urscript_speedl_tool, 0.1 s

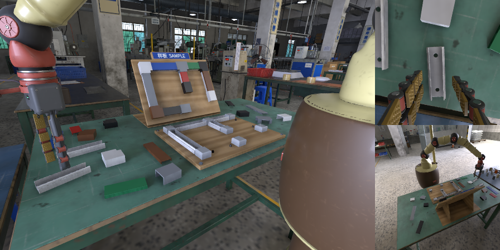R -308 240 398, 0 100 0, 75 0 -66, 52. Base. Camera 307, 1 36 93, 100 -2 0

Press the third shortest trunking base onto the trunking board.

speedl(in_tool([-0.004, -0.003, 0.004, 0.00, 0.00, 0.00]), a=5)
rq_move(155)
set_base([0.000, 0.000, 0.00])
